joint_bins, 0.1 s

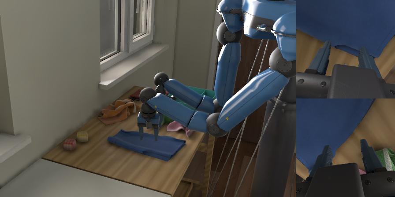R joints 24 -7 124 9 -111 -42, 379 -316 81, 14 9 -99, 37 -93 -3, 59. L joints -43 29 77 10 -104 -68, 444 -170 85, -9 -15 -98, -92 39 3, 58. Torso joints 651. Base. Camera 830 1204 875, -24 -89 -39, -97 24 4

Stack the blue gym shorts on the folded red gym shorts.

123 127 128 125 127 120 151 127 132 120 124 130 116 157 128 128 128 128
